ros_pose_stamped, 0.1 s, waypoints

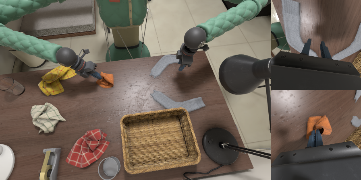R 596 -167 44, 9 52 -85, 15 83 53, 3. L 589 299 83, 0 0 -100, 99 -17 0, 32. Base. Camera 997 16 740, -40 2 -92, 9 100 -1
right_pose: {position: {x: 0.5962, y: -0.1669, z: 0.0439}, orientation: {x: 0.083, y: 0.957, z: 0.276, w: 0.024}}
right_gripper: {position: 0.0030}
left_pose: {position: {x: 0.5889, y: 0.2990, z: 0.0832}, orientation: {x: -0.766, y: -0.643, z: -0.001, w: 0.001}}
left_gripper: {position: 0.0321}
base: {forward: 0.0000, left: 0.0000, turn_left: 0.000}

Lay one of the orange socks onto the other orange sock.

right_pose: {position: {x: 0.5966, y: -0.1702, z: 0.0403}, orientation: {x: 0.087, y: 0.953, z: 0.289, w: 0.027}}
right_gripper: {position: 0.0012}
left_pose: {position: {x: 0.5892, y: 0.2995, z: 0.0827}, orientation: {x: -0.762, y: -0.648, z: -0.001, w: 0.001}}
base: {forward: -0.0002, left: -0.0002, turn_left: -0.001}
